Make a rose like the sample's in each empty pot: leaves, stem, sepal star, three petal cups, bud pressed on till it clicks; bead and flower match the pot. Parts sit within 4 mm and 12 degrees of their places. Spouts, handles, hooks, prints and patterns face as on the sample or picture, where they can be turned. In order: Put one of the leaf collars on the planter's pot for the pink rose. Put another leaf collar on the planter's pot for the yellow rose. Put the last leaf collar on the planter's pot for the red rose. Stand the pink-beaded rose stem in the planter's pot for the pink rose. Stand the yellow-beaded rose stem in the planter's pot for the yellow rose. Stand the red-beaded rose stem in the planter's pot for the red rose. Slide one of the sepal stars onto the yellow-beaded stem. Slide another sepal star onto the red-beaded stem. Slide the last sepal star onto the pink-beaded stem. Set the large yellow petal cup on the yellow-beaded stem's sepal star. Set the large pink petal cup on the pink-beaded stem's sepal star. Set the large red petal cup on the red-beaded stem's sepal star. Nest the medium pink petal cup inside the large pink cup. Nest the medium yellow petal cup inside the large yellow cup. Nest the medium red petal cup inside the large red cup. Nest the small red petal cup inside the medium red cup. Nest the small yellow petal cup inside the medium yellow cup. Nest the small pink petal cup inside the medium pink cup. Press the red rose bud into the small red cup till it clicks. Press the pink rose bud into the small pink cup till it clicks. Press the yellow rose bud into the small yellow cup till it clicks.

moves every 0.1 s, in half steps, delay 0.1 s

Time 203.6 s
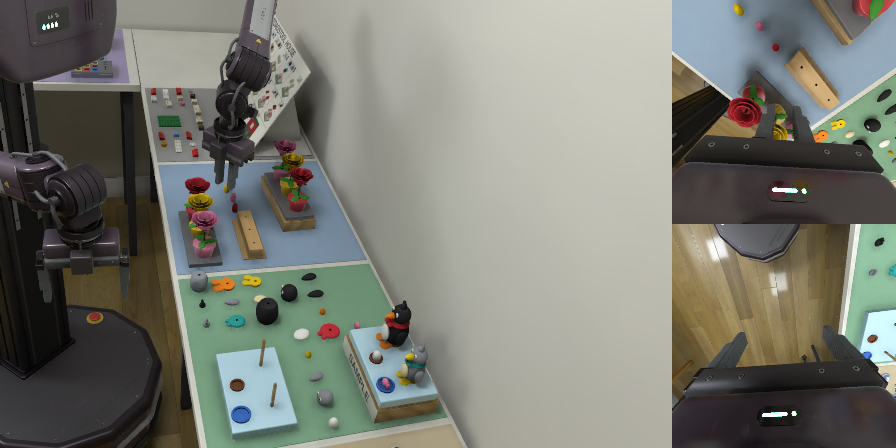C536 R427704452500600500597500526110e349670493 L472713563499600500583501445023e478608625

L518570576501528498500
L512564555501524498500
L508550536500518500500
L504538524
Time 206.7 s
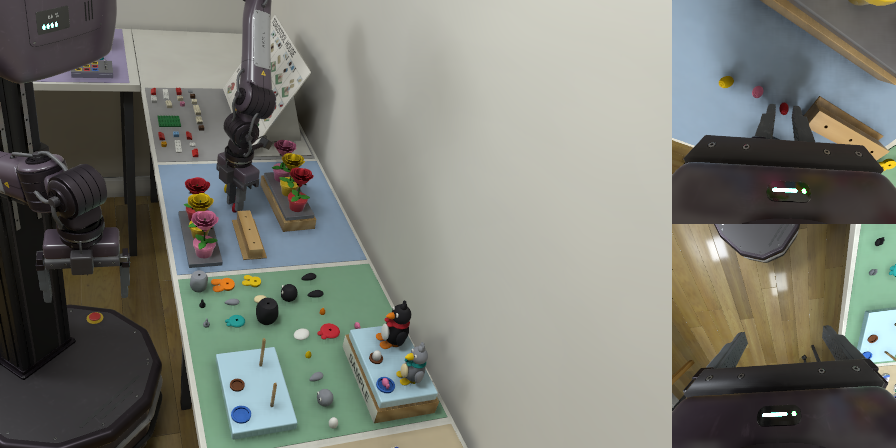C536 R427704451500600500597500526110e349670493 L476740580500600500569500427022e473614631

hold
hold
hold
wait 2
L497476498500498500500
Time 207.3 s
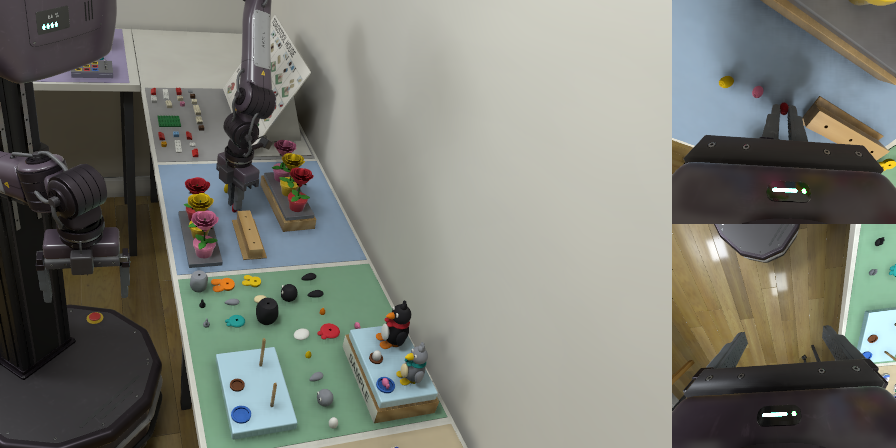C536 R427704451500600500597500526110e349670493 L476740580500600500569500427011e473614631

L495452497500492500500
L493440496500482500500e494472517
L491440492500472500500
L489448488502466501500
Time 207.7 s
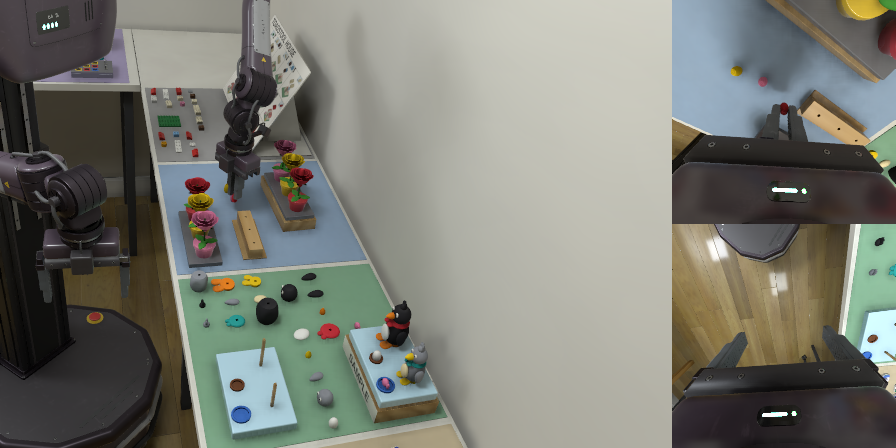C536 R427704451500600500597500526110e349670493 L475728579500600500578500437011e471609636

L490456486502462501500
L490464486500462500500
L489470488500462500500
L487474487500462500500
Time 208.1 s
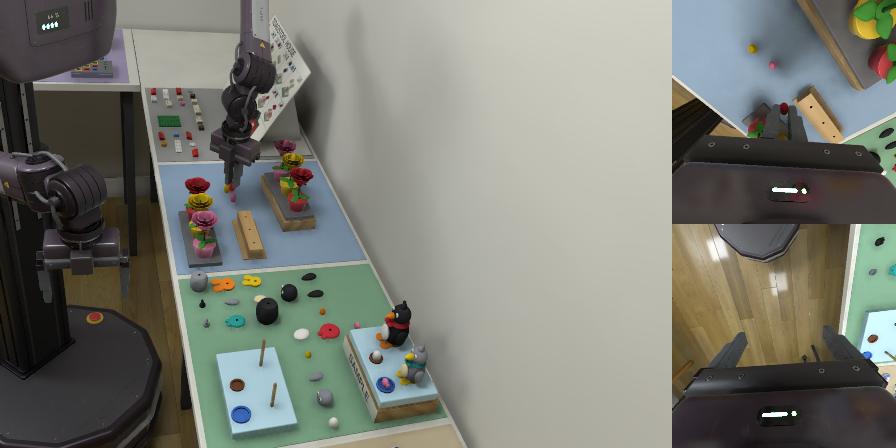C536 R427704451500600500597500526110e349670493 L473721577500600500591500458011e470607637

L487478487500464500500
L490480486500464500500
L490480486500462500500
L489480488500462500500
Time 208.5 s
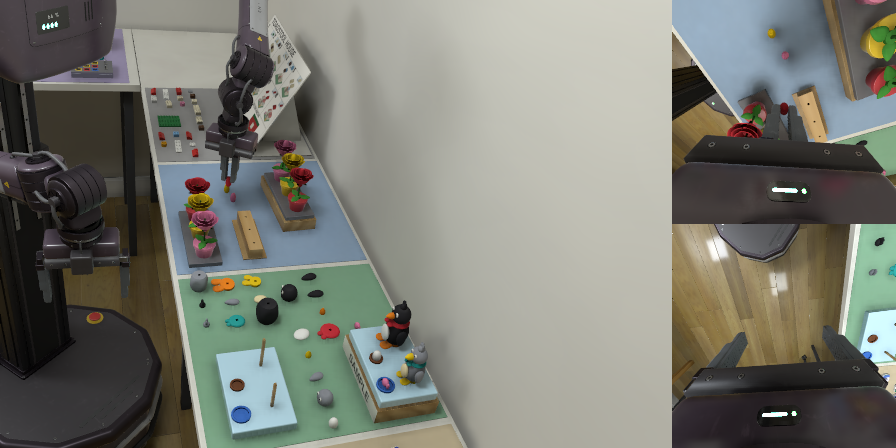C536 R427704451500600500597500526110e349670493 L471716574500600500599500485011e470607637

L489480488500462500500
L487482487500462500500
L488486485500464500500
L487488487502464501500e511500486
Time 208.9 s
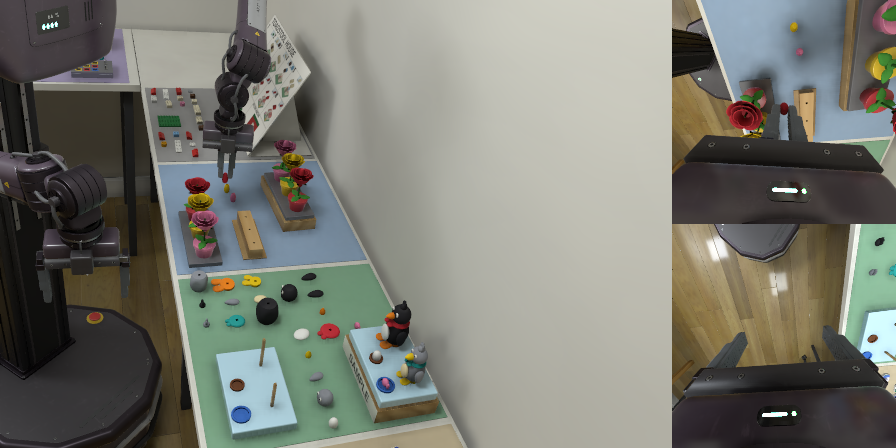C536 R427704451500600500597500526110e349670493 L469712571500600500598500518011e470607636

L488488485500462500500e511498486
L490488486500462500500
L489490488500462500500
L489488488500462500500
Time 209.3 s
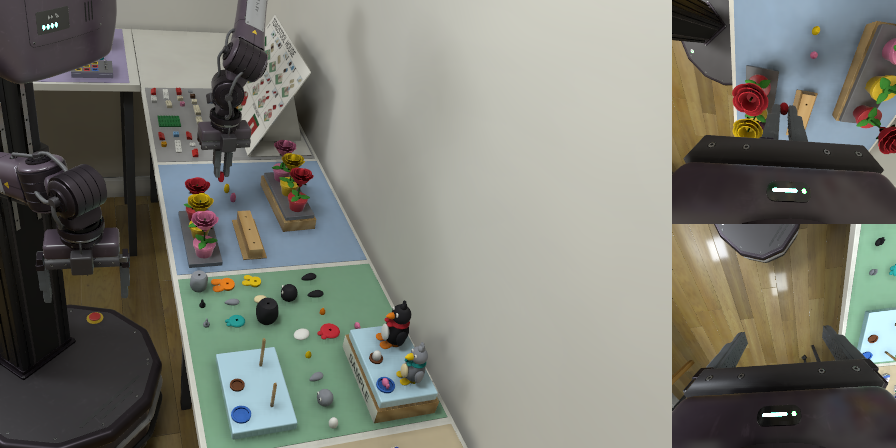C536 R427704451500600500597500526110e349670493 L468710568500600500591500542011e472607635

L488488490500464500500
L489488488500464500500
L488490485500462500500
L485494486500462500500
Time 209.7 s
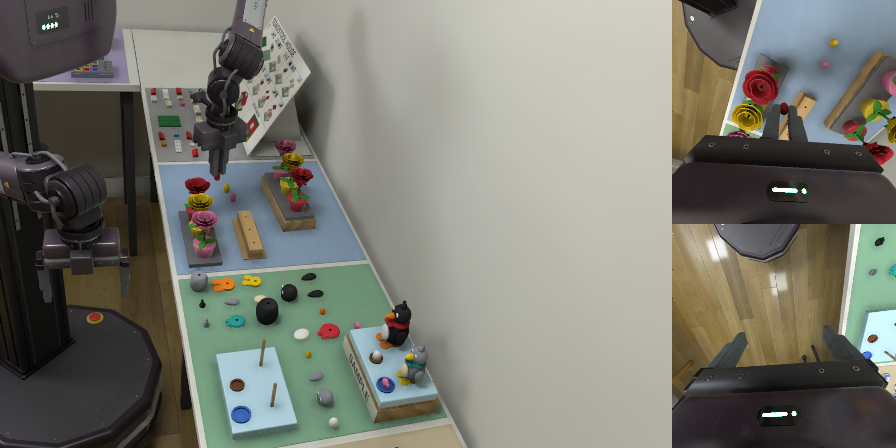C536 R427704451500600500597500526110e349670493 L465708565500600500573500568011e473608633

L486496484500462500500
L488498485500462500500
L490498489500464500500
L491500492500466500500
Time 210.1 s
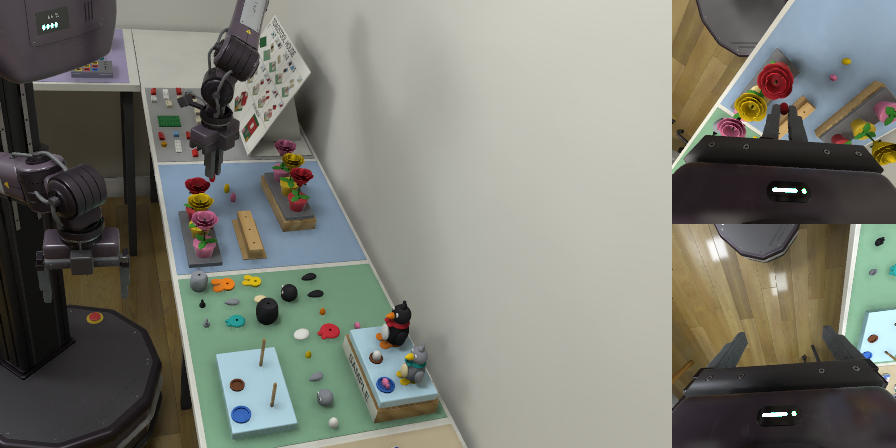C536 R427704451500600500597500526110e349670493 L463708563500600500554501584011e474610630

L493500493500472500500
L494500494500484500500
L495500497
hold
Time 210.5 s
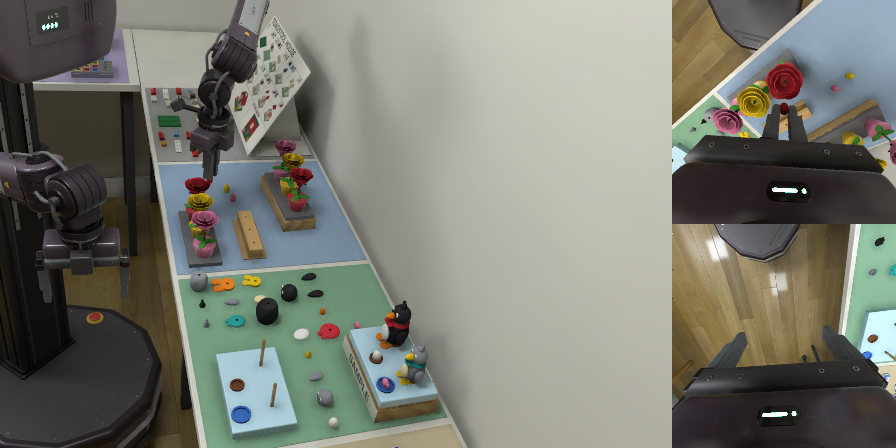C536 R427704451500600500597500526110e349670493 L462708561500600499538501592011e475611629

hold
hold
hold
hold
L497500501
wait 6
L485500505
L473502509e499498497
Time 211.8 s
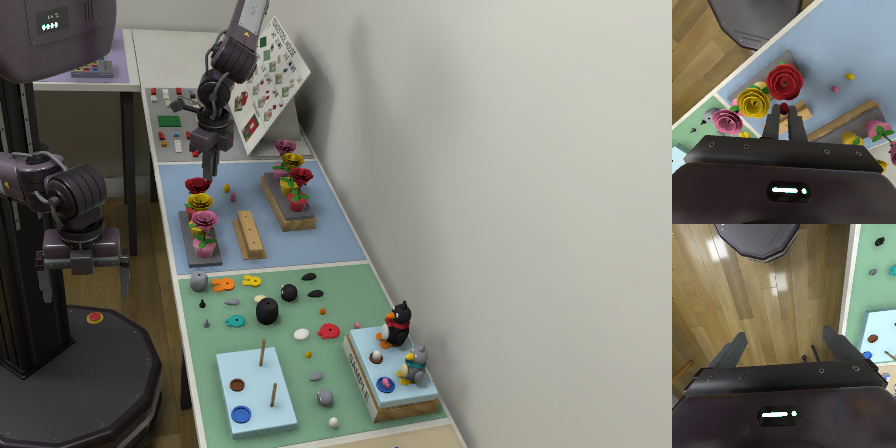C536 R427704451500600500597500526110e349670493 L462708561500600499539501592011e475611629

L470502509
L474502507
L479504508
L485506505
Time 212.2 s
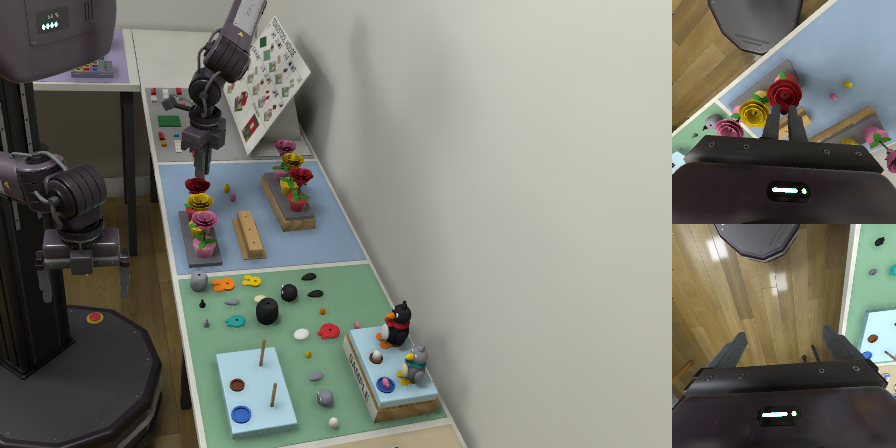C536 R427704451500600500597500526110e349670493 L457709563500600499539501592011e475611630

L492506502
L494508501
L497508501
L497508501
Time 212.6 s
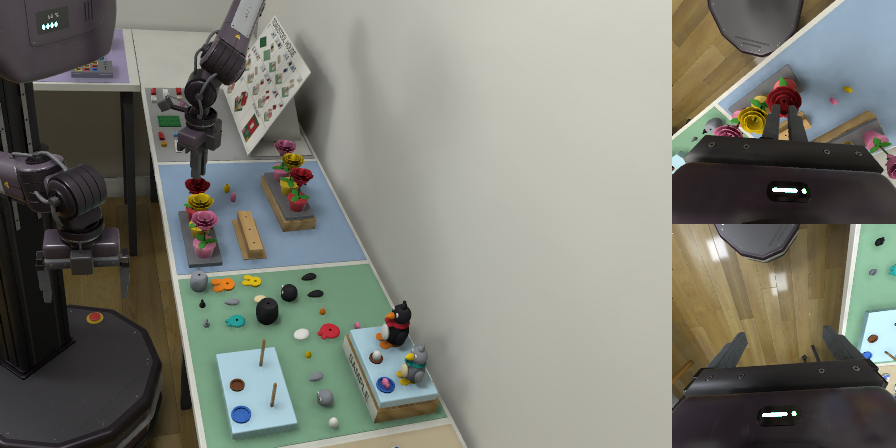C536 R427704451500600500597500526110e349670493 L455710564500600499539501592011e474612630

L498508499
L498506499
L498504499
hold
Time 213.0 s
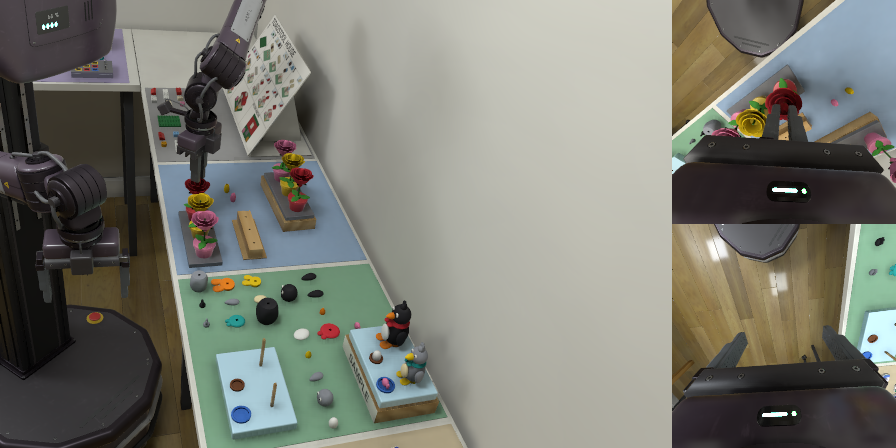C536 R427704451500600500597500526110e349670493 L455712564500600499539501592011e474613630

hold
hold
L496504502
L495510504
L496512502
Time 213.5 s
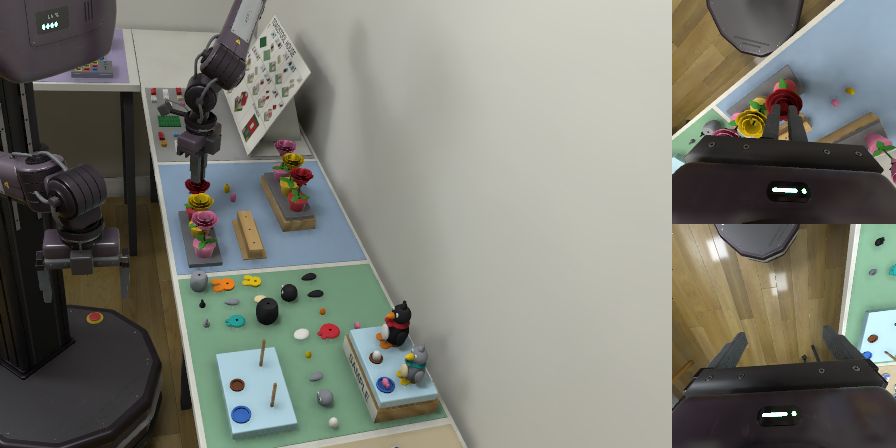C536 R427704451500600500597500526110e349670493 L455713564500600499539501592011e474613630

L497512501
L497514501
L499518502
L499524502
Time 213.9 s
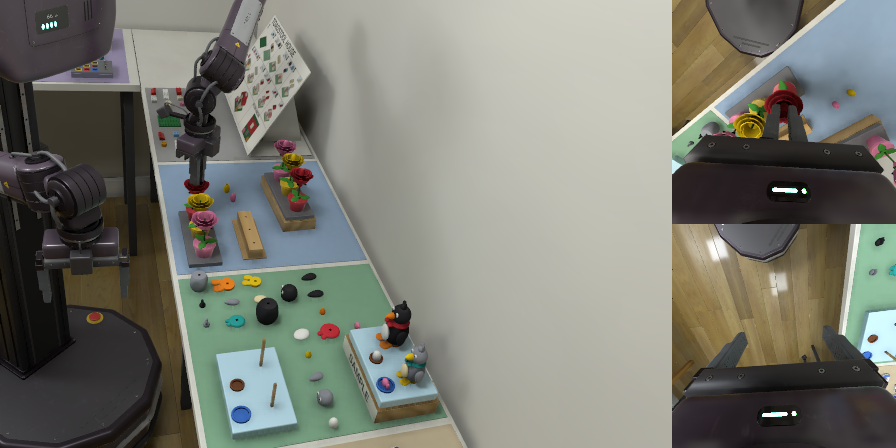C536 R427704451500600500597500526110e349670493 L454715564500600499539501592011e474613630

L500528504
L500528504502498501500
hold
hold
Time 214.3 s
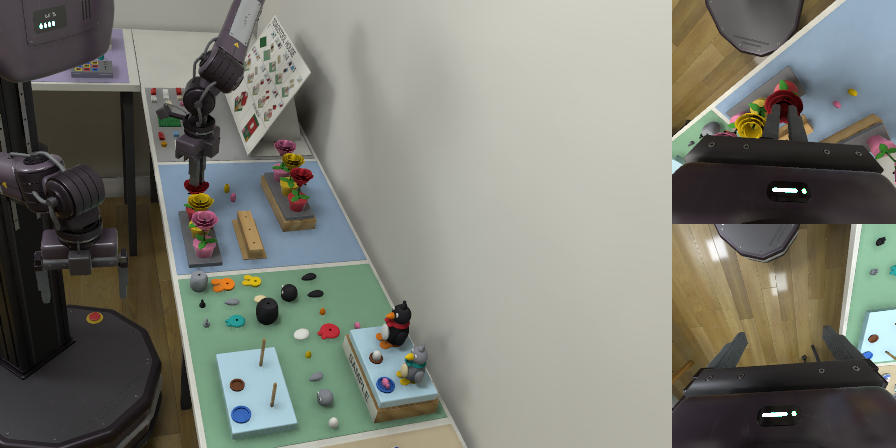C536 R426704451500600500597500526110e350670493 L454715563500600499539500592011e474614629

hold
hold
L499520509
L499512509
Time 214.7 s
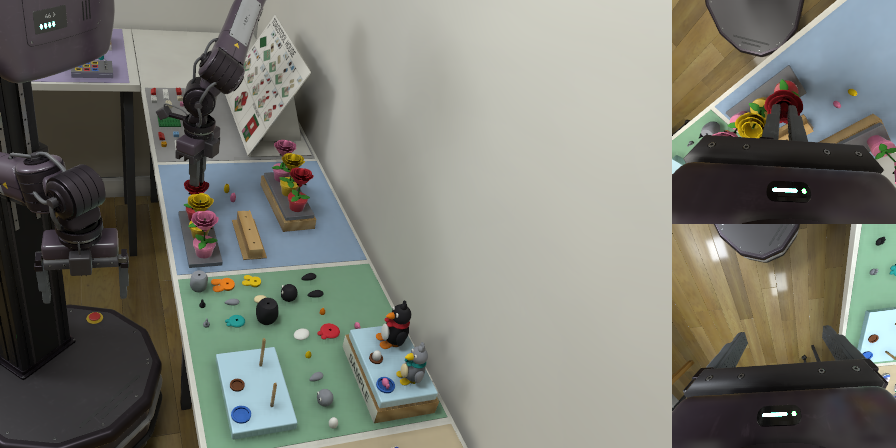C536 R427704451500600500597500526110e350670493 L454715564500600500538500592011e474614629

L498504506
L498496503
L496492502
L497490501
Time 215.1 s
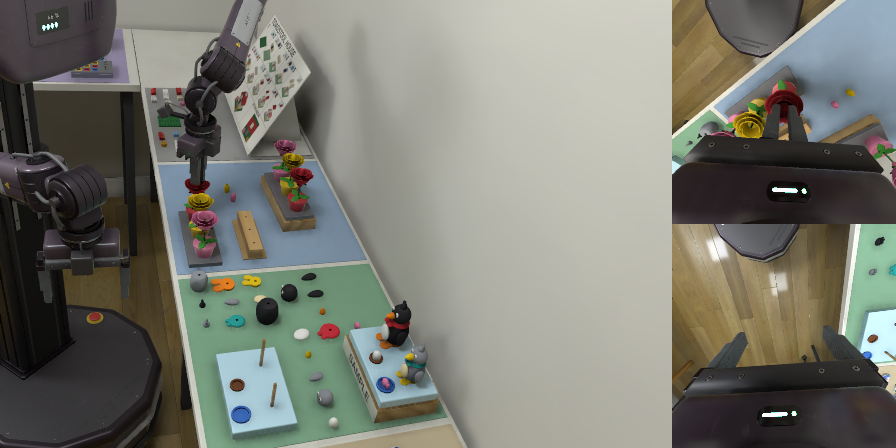C536 R427704451500600500597500526110e350670493 L455714564499600500538500592011e474614629

L497492501
hold
hold
hold
L497504501
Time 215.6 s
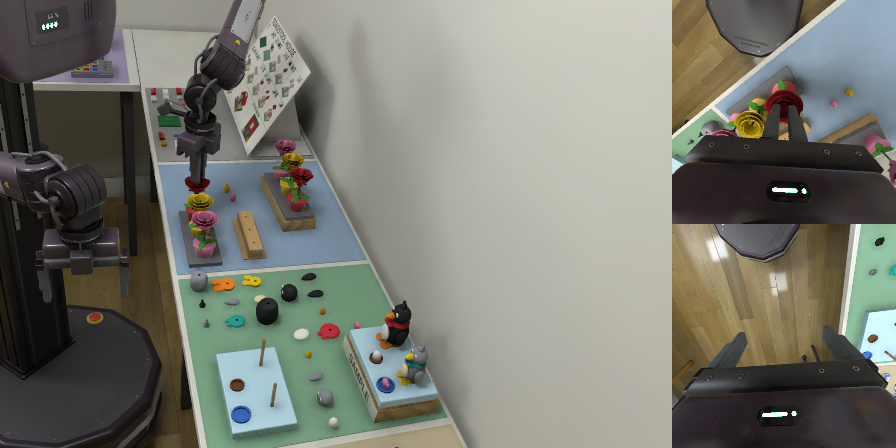C536 R427704451500600500597500526110e349670493 L455713564500600500538500592011e474613630

L497508501
L496510500
L497508498
L498502499
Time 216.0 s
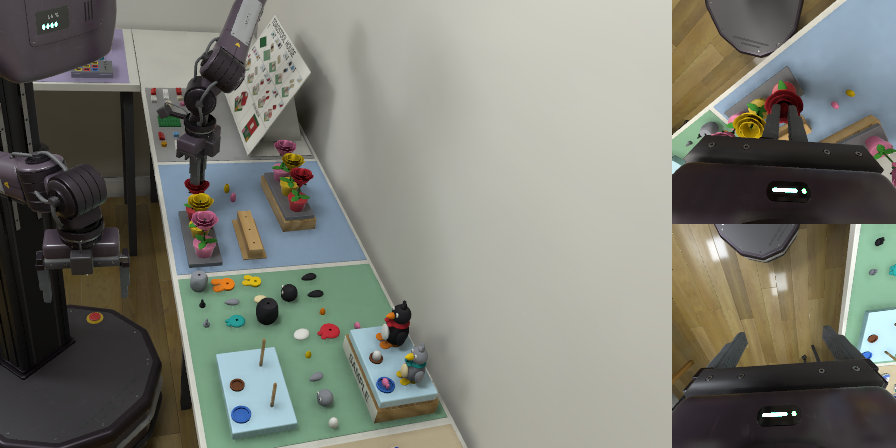C536 R427704451500600500597500526110e349670493 L454715564500600500538500592011e474614629

L499500502500500500512
L499498502
hold
hold
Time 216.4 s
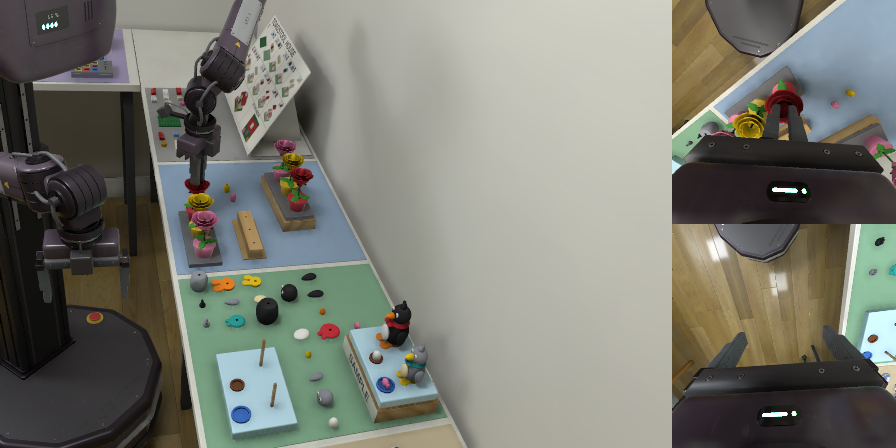C536 R427704451500600500597500526110e349670493 L455714564500600500538501592016e474614630

hold
hold
hold
hold
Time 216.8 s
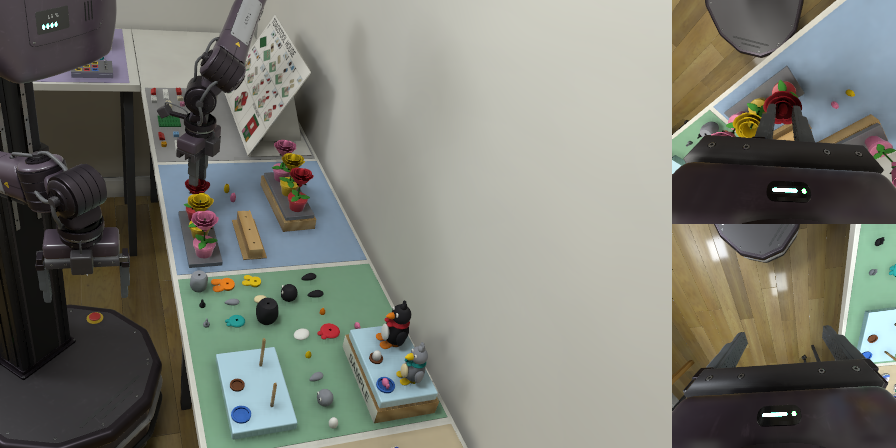C536 R427704451500600500597500526110e349670493 L455714564500600500538500592023e474614630

L501482503
L507466512
L520478532500498500500
L535502553500496500500
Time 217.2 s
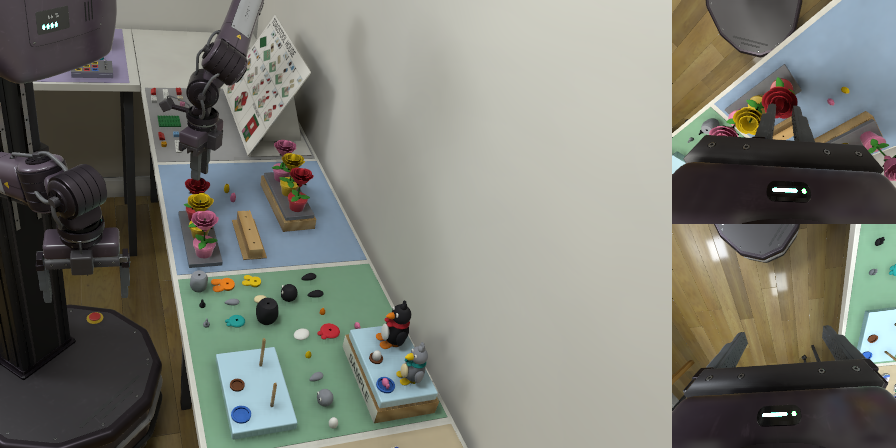C536 R427704451500600500597500526110e349670493 L456710566500600499538501592023e473612632

L543520566500496500500
L547534568501496498500
L546552565500496500500
L542568560500496500500
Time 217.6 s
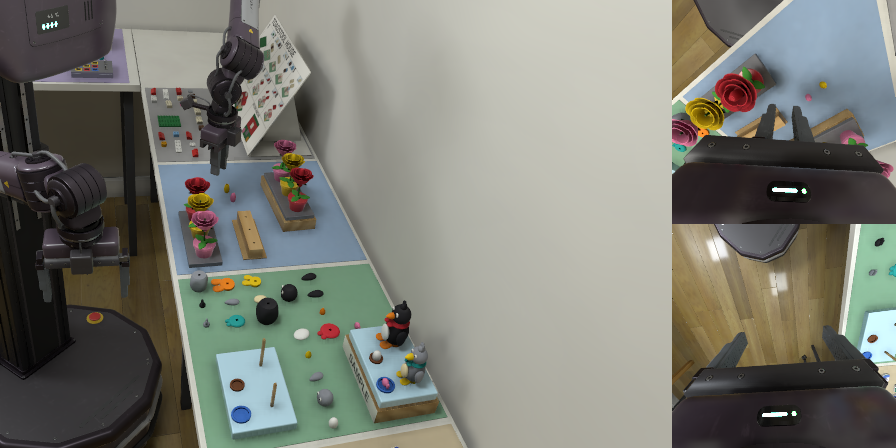C536 R427704452500600500597500526110e349670493 L466716580500600500535500594023e465606643

L533566549
L522554533
L513540520e509510489
L504530512e509508489
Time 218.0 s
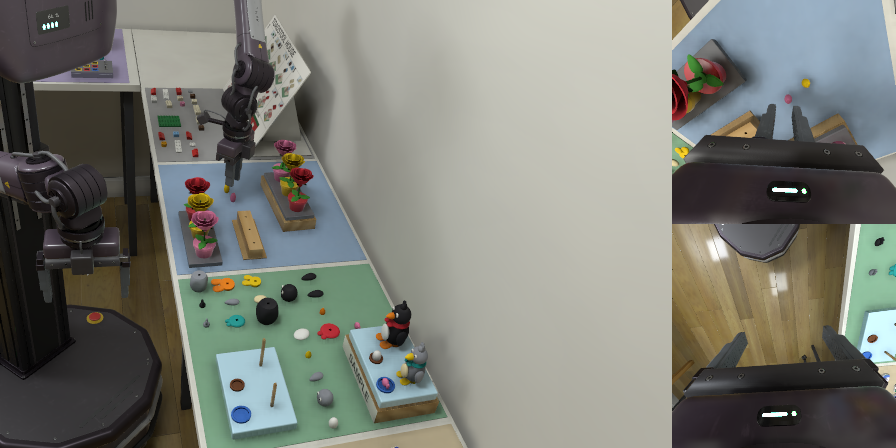C536 R427704451500600500597500526110e349670493 L473731591499600500534500594023e464608643

L502516504499498497500e507504493
L499506502
hold
hold
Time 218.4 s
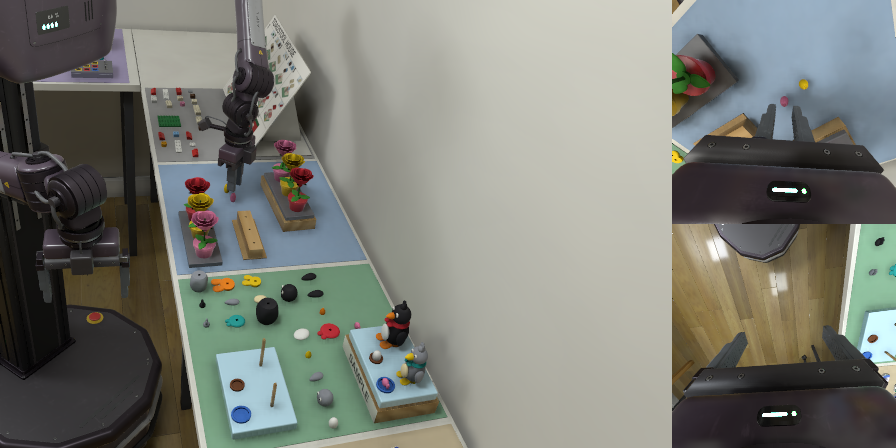C536 R427704451500600500597500526110e349670493 L474733591500600500533500594023e464608642

hold
L497516501
L497532501
L497532501
L498522499
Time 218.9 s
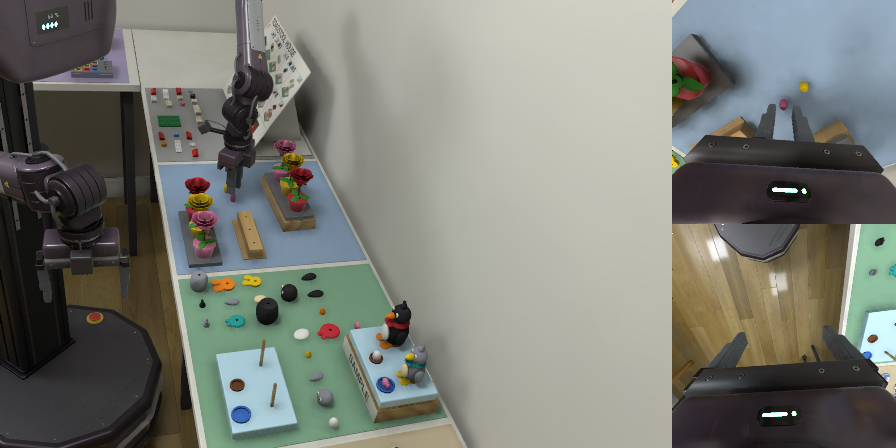C536 R427704451500600500597500526110e349670493 L474737592500600500533500594023e465610641

L498512499
hold
hold
L497498501500500500477
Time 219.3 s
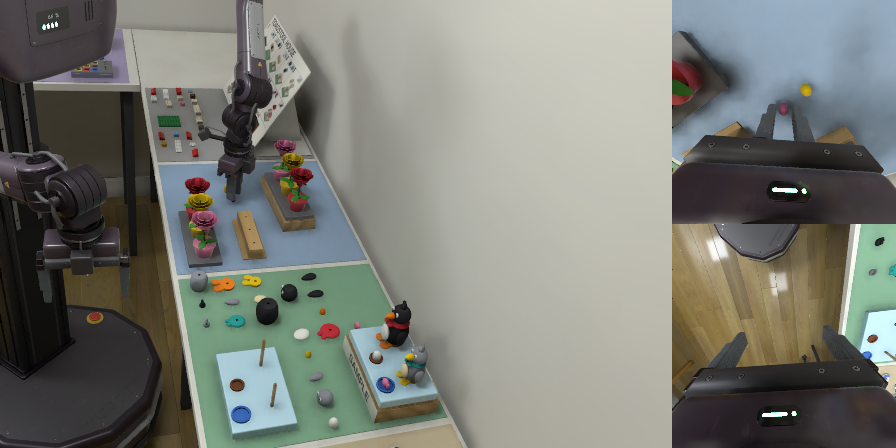C536 R427704451500600500597500526110e349670493 L474740592500600500533500594023e466612639

hold
L498498499
hold
hold
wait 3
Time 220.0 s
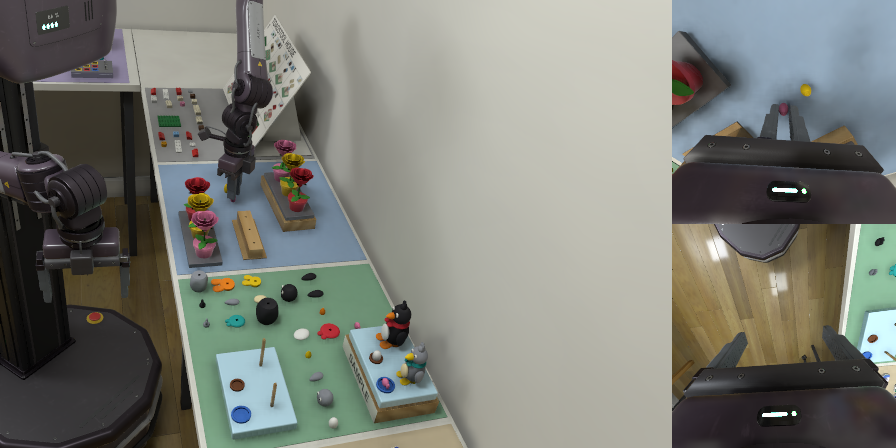C536 R427704451500600500597500526110e349670493 L474740591500600500533500594012e466612639

L497498501
hold
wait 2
L497476498500502500500
L496454495500506500500
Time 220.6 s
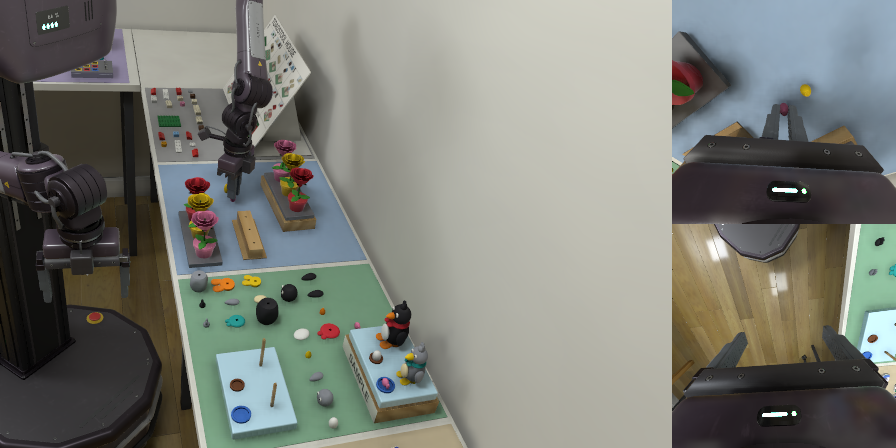C536 R427704451500600500597500526110e349670493 L474738591500600500534500594011e466611640

L495440490500516500500
L492436483500528500500
L492444479500534500500
L491456477500536500500
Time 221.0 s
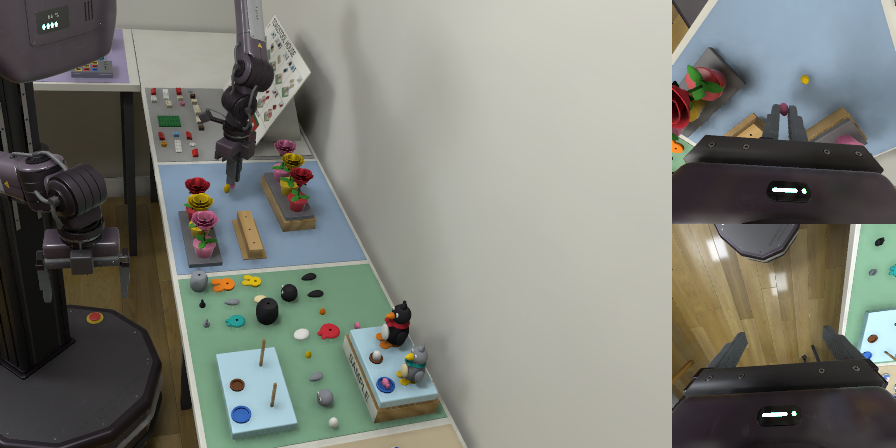C536 R427704451500600500597500526110e349670493 L473727589500600499547501588011e463607644

L492464476500536500500
L492470476502536501500
L490476475500536500500
L490478475501538498500
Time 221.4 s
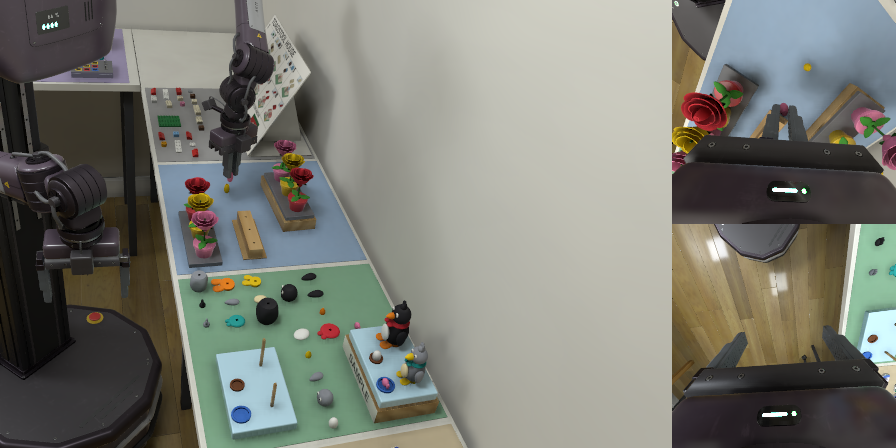C536 R427704451500600500597500526110e350670493 L471720584499600500570501572011e463605644

L490478475501538498500
L490480475500536500500
L491482477500536500500
L491484477500536500500e518496483
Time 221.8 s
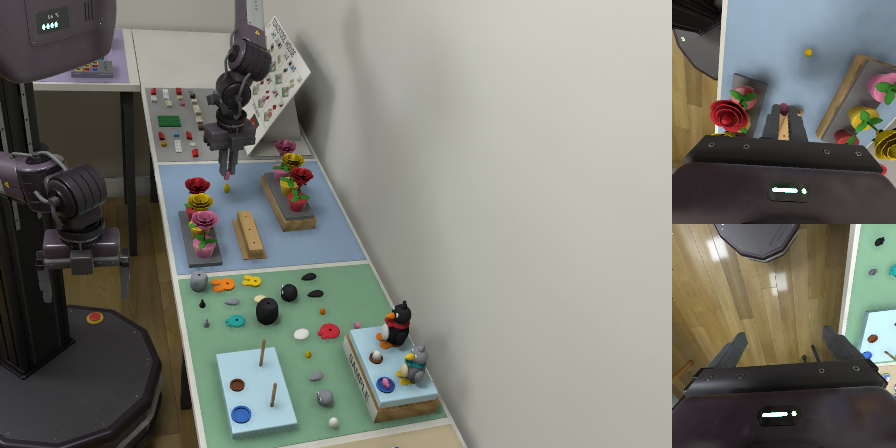C536 R427704451500600500597500526110e349670493 L470715578500600500587500549011e466606642

L490486475500536500500e518502479
L490486475500536500500e516504482
L489488476500536500500
L492488476500536500500
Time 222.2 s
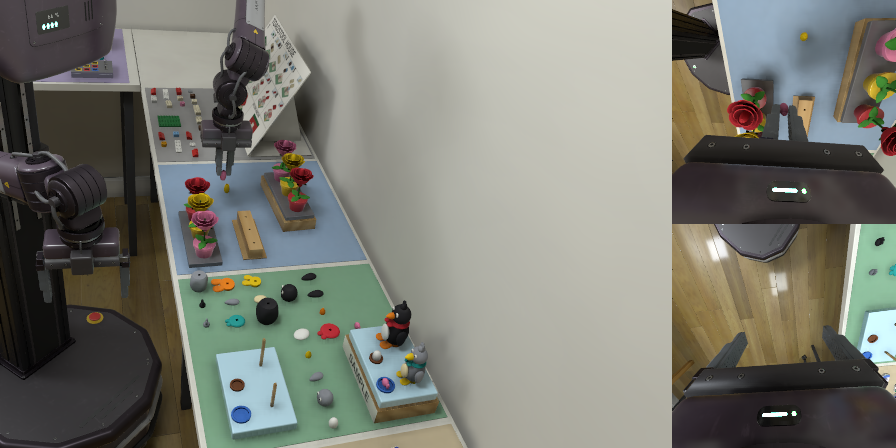C536 R427704451500600500597500526110e349670493 L468712573500600500597500523011e469606638

L489490476500536500500
L489488476500536500500
L489488476500536500500
L490490475500536500500
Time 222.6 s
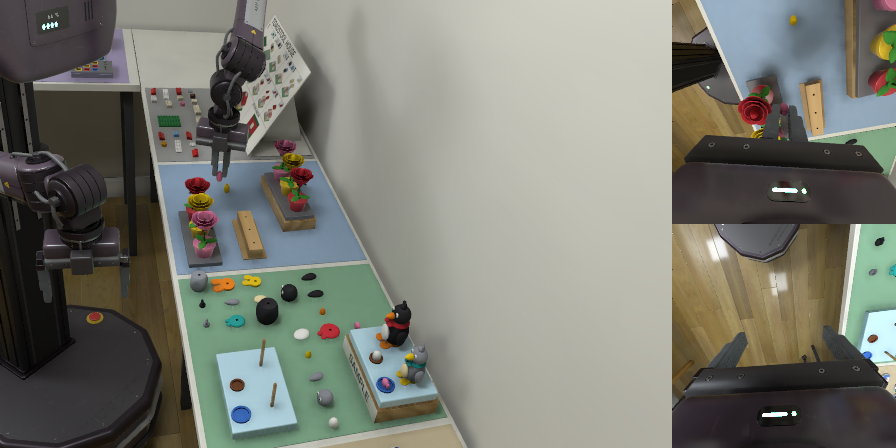C536 R427704451500600500597500526110e349670493 L467710568499600500600501495011e472607634

L492492476500536500500
L492494476500538500500
L489494476500538500500
L490492475500536500500e519500467
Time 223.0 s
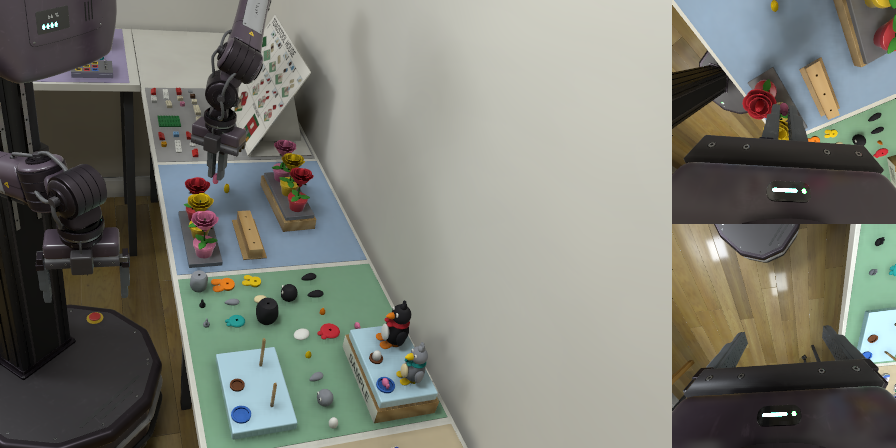C536 R427704451500600500597500526110e349670493 L465709563499600500594501467011e475608630

L492492476500536500500
L492494479501536498500
L491494477499536497500
L489494476498536499500
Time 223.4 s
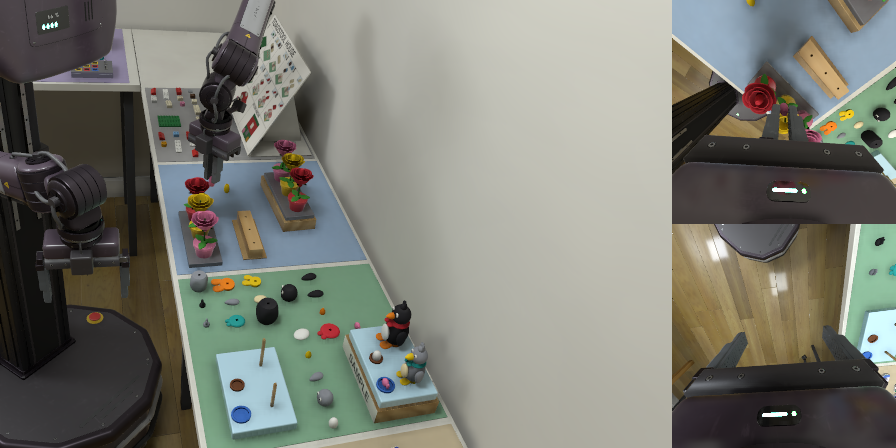C536 R427704451500600500597500526110e349670493 L463707557500600500580500440011e479609622

L490494475500536500500
L490496475500536500500
L490498475500536500500
L492498476500536500500
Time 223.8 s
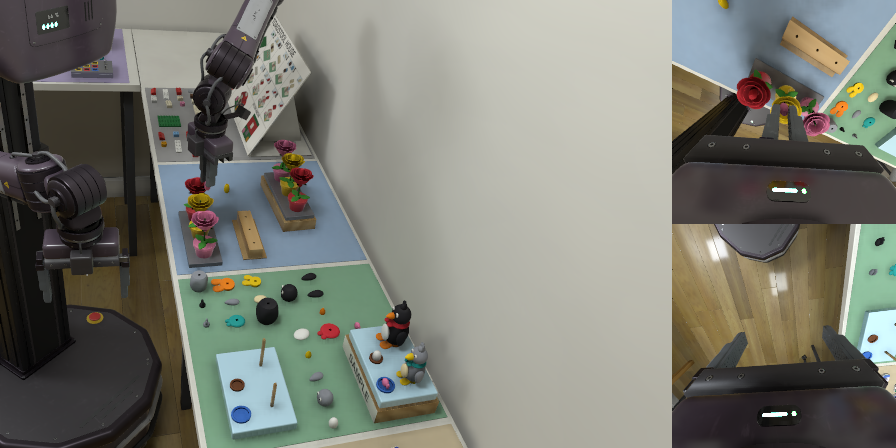C536 R427704451500600500597500526110e349670493 L462707552500600500563500422011e482609618

L491496477500536500500e513494468
L490496479500536500500
L491498477500536500500
L491498477500536500500
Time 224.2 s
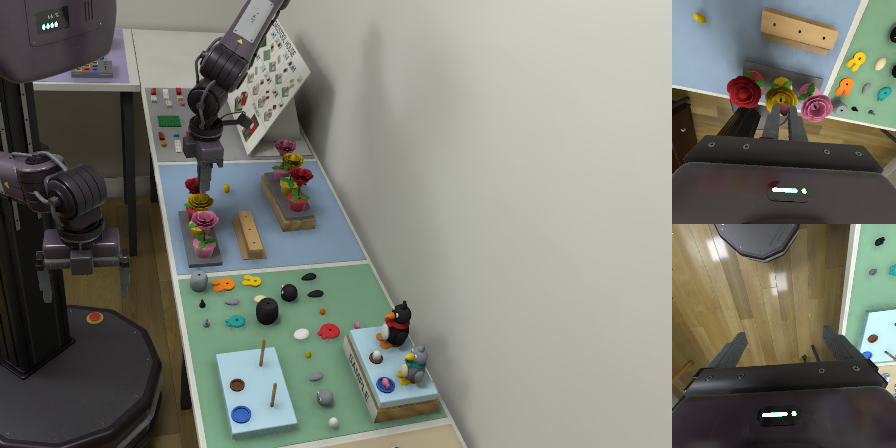C536 R427704451500600500597500526110e349670493 L460706546500600500536501407011e485609609

L492498476500538500500
L492498476500538500500
L490502475500536500500
L488504474498536499500
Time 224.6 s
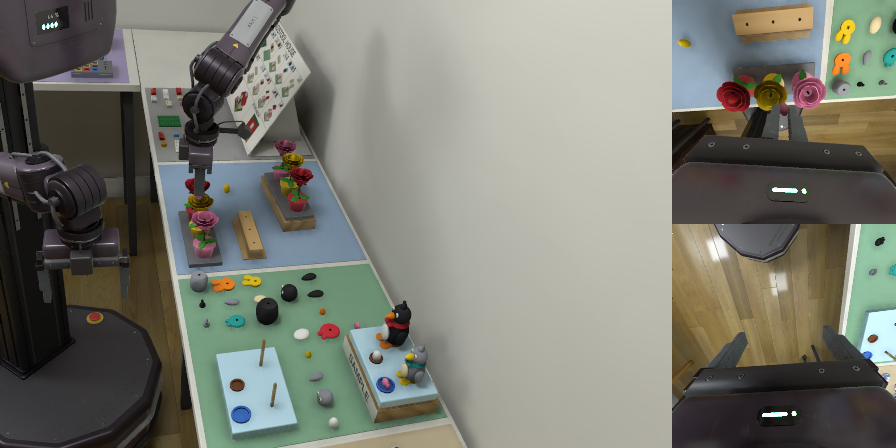C536 R427704451500600500597500526110e349670493 L459706541500600501511501401011e486609604

L489504476498536499500
L492504479500536500500
L494504484500530500500
L493502488500524500500
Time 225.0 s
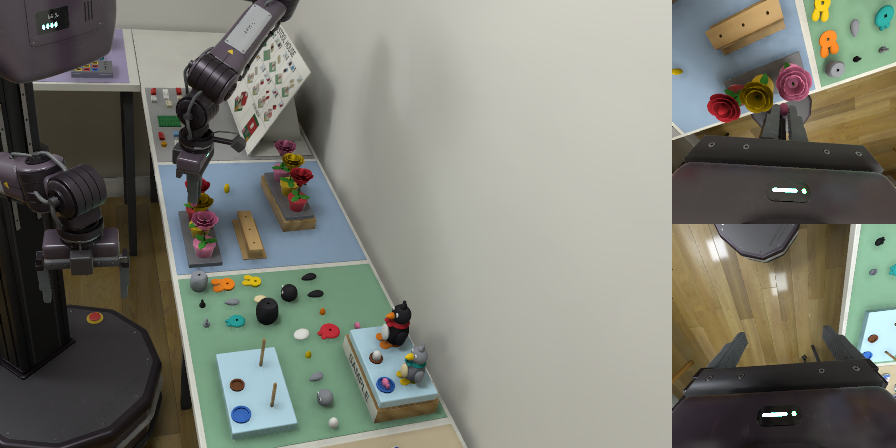C536 R427704451500600500597500526110e349670493 L457708536500600500484500401011e487610598

L495502492500514500500
hold
hold
hold
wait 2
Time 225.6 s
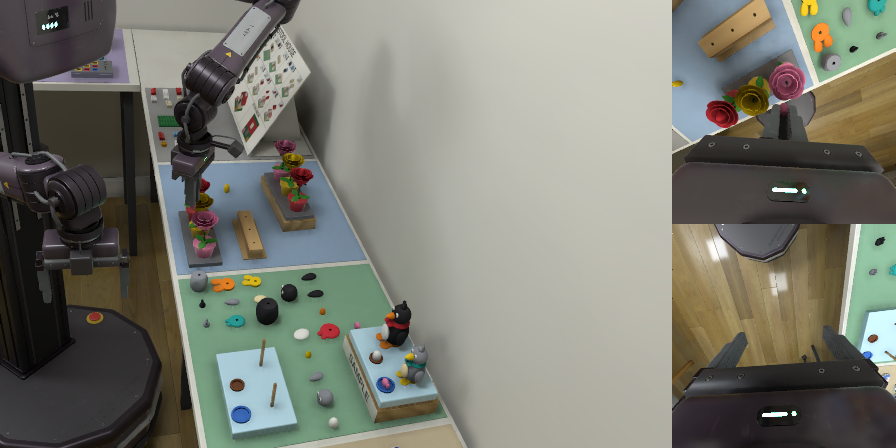C536 R427704451500600500597500526110e349670493 L457708535500600500476500403011e487611595

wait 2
L510500495
L523502491
L527502491
L524504492e502492497
